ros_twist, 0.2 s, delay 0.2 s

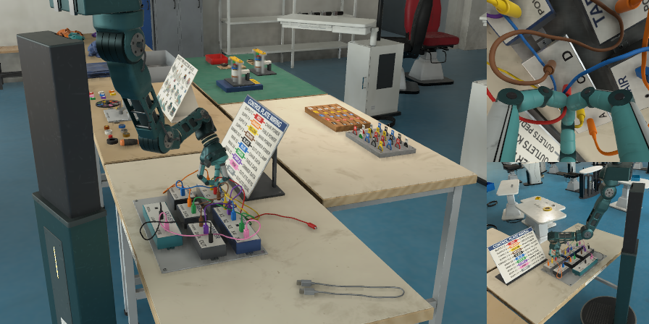R 457 95 901, 0 0 -100, -14 99 0, 1, tips 0 -10 137, 6 3 135, -8 5 138. Base. Camera -682 -1389 1744, 60 70 -37, 76 -65 0

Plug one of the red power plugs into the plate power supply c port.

twist: {linear: {x: -0.006, y: 0.000, z: -0.016}, angular: {x: 0.00, y: 0.00, z: 0.00}}
gripper: {position: 0.008}
thumb: {thumb_x: 0.000, thumb_y: 0.000, thumb_z: 0.000}
index: {index_x: 0.000, index_y: 0.000, index_z: 0.000}
middle: {middle_x: 0.000, middle_y: 0.000, middle_z: 0.000}
cmd_vel: {linear: {x: 0.000, y: 0.000}, angular: {z: 0.00}}
